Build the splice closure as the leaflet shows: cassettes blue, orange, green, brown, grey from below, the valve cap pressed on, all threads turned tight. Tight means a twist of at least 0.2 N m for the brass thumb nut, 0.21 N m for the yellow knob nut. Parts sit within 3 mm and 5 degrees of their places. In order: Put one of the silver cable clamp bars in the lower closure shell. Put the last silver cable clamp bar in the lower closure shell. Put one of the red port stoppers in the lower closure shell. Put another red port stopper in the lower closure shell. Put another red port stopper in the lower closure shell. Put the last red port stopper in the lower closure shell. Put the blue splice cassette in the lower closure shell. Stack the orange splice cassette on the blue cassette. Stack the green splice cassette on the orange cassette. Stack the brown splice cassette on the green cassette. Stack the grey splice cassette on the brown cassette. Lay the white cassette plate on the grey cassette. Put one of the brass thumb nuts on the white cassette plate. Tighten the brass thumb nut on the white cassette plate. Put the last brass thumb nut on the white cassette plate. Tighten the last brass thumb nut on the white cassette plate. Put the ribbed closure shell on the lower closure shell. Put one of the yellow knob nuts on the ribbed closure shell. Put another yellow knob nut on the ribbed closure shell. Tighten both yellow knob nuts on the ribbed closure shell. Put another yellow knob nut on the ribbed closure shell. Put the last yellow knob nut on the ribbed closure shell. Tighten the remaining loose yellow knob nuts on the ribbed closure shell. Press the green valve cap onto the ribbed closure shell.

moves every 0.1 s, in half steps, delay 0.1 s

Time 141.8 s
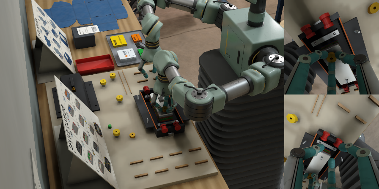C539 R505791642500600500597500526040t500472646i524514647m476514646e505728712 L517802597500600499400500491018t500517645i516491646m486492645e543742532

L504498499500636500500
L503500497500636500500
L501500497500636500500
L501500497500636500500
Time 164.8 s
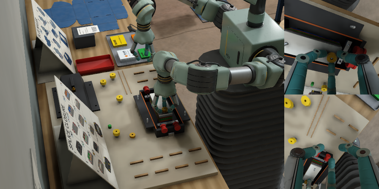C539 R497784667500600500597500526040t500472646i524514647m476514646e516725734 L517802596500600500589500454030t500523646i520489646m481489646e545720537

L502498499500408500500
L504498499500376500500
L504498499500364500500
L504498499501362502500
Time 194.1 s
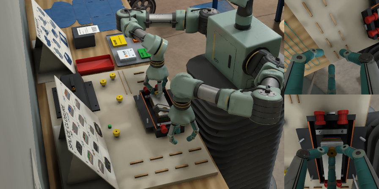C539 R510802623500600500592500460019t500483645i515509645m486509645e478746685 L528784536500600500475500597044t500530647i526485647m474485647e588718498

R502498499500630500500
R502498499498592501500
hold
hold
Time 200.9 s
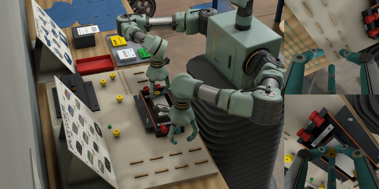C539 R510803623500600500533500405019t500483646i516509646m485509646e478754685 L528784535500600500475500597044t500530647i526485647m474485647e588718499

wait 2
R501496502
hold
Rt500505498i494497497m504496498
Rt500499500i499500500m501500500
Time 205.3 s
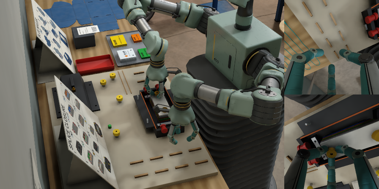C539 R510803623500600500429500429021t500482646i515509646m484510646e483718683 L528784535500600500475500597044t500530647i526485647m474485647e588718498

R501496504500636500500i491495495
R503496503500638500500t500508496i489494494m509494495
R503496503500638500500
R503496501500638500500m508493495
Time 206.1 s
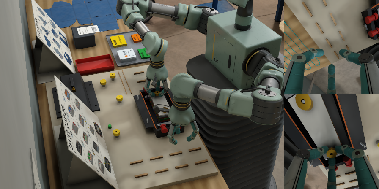C539 R510803623500600500430500571019t500482646i515509646m485510645e481727685 L528784535500600500475500597044t500530647i526485647m474485647e588718498

R503496501500638500500
R503496501500638500500
R503496501500638500500
R501496502500638500500
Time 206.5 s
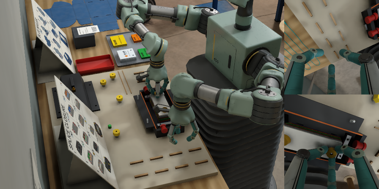C539 R510803623500600500508500600019t500482646i515508646m485510645e480731686 L528784535500600500475500597044t500530647i526485647m474485647e588718498

R501496502500638500500
R501496502500638500500
R503496501500638500500
R501496502500638500500
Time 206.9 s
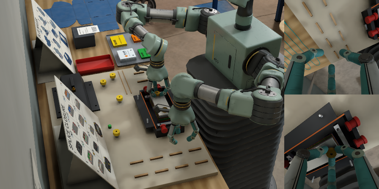C539 R510803623500600500580500560019t500482646i515509646m485510645e479738686 L528784535500600500475500597044t500530647i526485647m474485647e588718498

R501496502500638500500
R501496502500638500500
R501494502500638500500
R501496502500638500500
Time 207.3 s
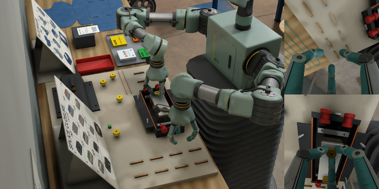C539 R510803623500600500598500479019t500483646i515509646m485510645e478745686 L528784535500600500475500597044t500530647i526485647m474485647e588718498

R501496502500638500500
R501496502500638500500
R501496502500612500500
R501494502500566500500
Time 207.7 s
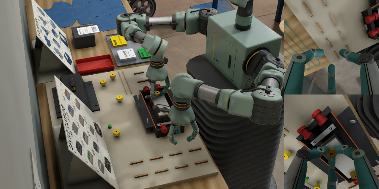C539 R510803623500600500548500412019t500483646i515509646m485510645e478753685 L528784535500600500475500597044t500530647i526485647m474485647e588718498

hold
Rm508492495
hold
hold
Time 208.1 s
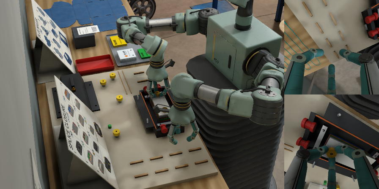C539 R510803623500600500520500402019t500483646i515509646m485510645e479755685 L528784535500600500475500597044t500530647i526485647m474485647e588718498

Rt500504499i494497498m504496498
Rt500501500i500499500m500501500
Rt500499500i501501500m499501500
R503496503500500500500t500497500i502501500m498501500
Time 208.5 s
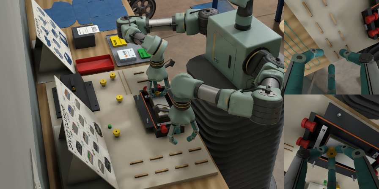C539 R510803623500600500521500402021t500482646i516509647m484510646e479755685 L528784535500600500475500597044t500530647i526485647m474485647e588718498

Rt500496499i503502499m497502499
Rm497501500
hold
Rt500498501i502501501
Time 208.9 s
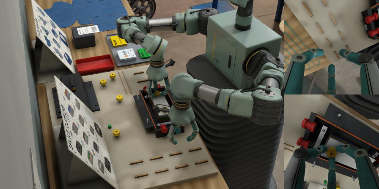C539 R510802623500600500520500402029t500478646i519511646m481512645e479755685 L528784535500600500475500597044t500530647i526485647m474485647e588718498

R501498502500474500500m498500501
R501498502500428500500
R501498502500388500500t500499500i501501500
R503498501500368500500
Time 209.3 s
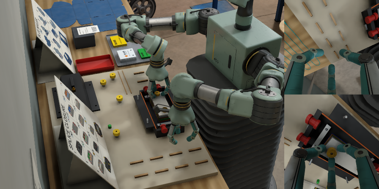C539 R510802623500600500553500415032t500476647i521512647m480512646e478752685 L528784535500600500475500597044t500530647i526485647m474485647e588718498

R503498501500364500500m499501500
R501498502498364501500
R501498502498362501500
R501496504500362500500
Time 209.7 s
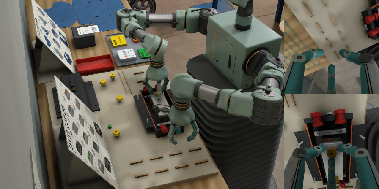C539 R510803623500600500599500484033t500475646i521513647m479512646e478744686 L528784535500600500475500597044t500530647i526485647m474485647e588718498

R503496503500362500500
R503498501500364500500
R503498501500364500500e504456499
R501498502500362500500
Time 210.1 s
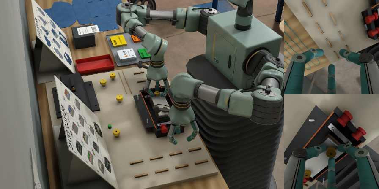C539 R510803623500600500584500555033t500475646i521513647m479512646e479739686 L528784535500600500475500597044t500530647i526485647m474485647e588718498

R501496502500362500500
R501498502500362500500
R501498502498362501500
R503498501498362501500
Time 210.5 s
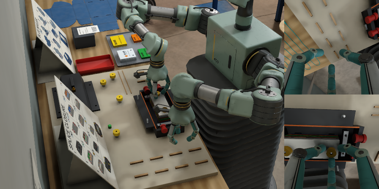C539 R510803624500600500513500599033t500475646i521513647m479512646e480732686 L528784535500600500475500597044t500530647i526485647m474485647e588718499

R503496501500362500500
R503496501500362500500
R501498502500364500500
R501498502500364500500
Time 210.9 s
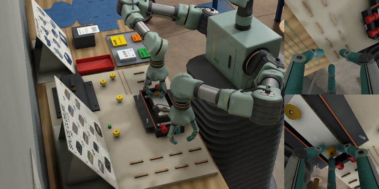C539 R510802623500600500434500575033t500475646i521513647m479512646e481726685 L528784535500600500475500597044t500530647i526485647m474485647e588718499

R501498502500362500500
R501496502500362500500
R503498501500362500500t500505500i496497500m504498500
R503498501500362500500
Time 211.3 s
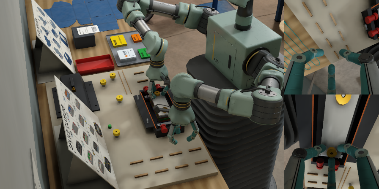C539 R510802623500600500400500500033t500476646i521513647m479512646e482722684 L528784535500600500475500597044t500530647i526485647m474485647e588718499

R503498501500362500500i496497500m504498500
R501498502500362500500t500505500i496497500m504498500
R501498502500414500500t500501500i499499500m502499500
R501498502500504500500t500503499i495498498m504497498e501496497
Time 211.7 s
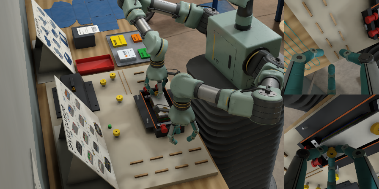C539 R510802623500600500438500422022t500481647i517509647m483510647e483717683 L528784535500600500475500597044t500530647i526485647m474485647e588718499

R501498502500586500500t500506497i491495495m508495496
R503498501500626500500t500509496i488493493m511494494
R503498501500636500500
R503496501500638500500
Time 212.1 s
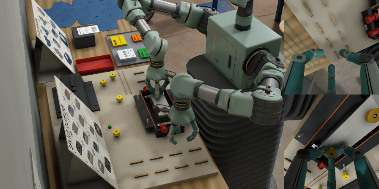C539 R510803623500600500404500473019t500482646i516508646m485509645e482719683 L528784535500600500475500597044t500530647i526485647m474485647e588718499

R501496502498638501500
R501496502498638501500
R501496502500638500500
R501496502500638500500
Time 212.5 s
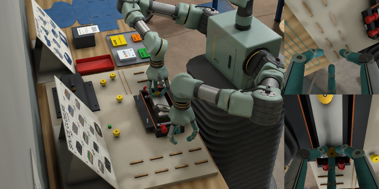C539 R510803623500600500416500555019t500482646i516508646m485509645e481725685 L528784535500600500475500597044t500530647i526485647m474485647e588718499

R501496502500638500500
R501496502500638500500
R501496502500638500500
R501496502500638500500
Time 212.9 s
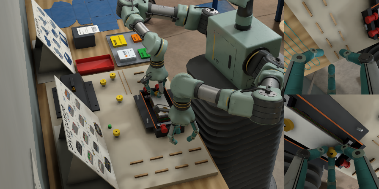C539 R510803623500600500476500597019t500482646i515508646m485509645e480729686 L528784535500600500475500597044t500530647i526485647m474485647e588718499

R501496502501638502500e496524499
R501496504500638500500
R501496504500638500500
R501496504500638500500
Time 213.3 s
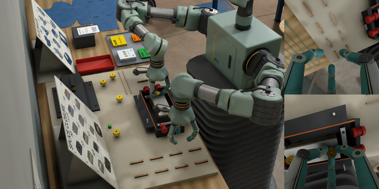C539 R510803623500600500566500575019t500482646i515508646m485509645e479736686 L528784535500600500475500597044t500530647i526485647m474485647e588718498

R501496504500638500500
R503496503500638500500
R503496503500638500500
R503496503500638500500
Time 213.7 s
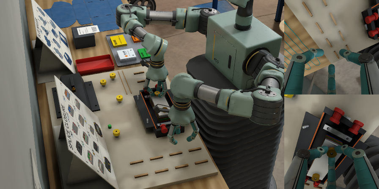C539 R510803623500600500600500500019t500482646i515508646m485509645e478743686 L528784535500600500475500597044t500530647i526485647m474485647e588718498

R503496503500638500500
R503496503500638500500
R503496503500638500500
R503496501500638500500
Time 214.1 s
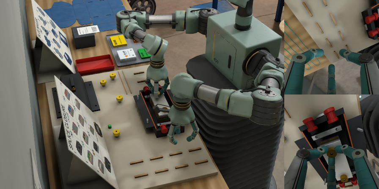C539 R510803623500600500565500424019t500482646i515508646m485509645e478750686 L528784535500600500475500597044t500530647i526485647m474485647e588718498

R503496501500612500500
R503496501499566498500
hold
hold
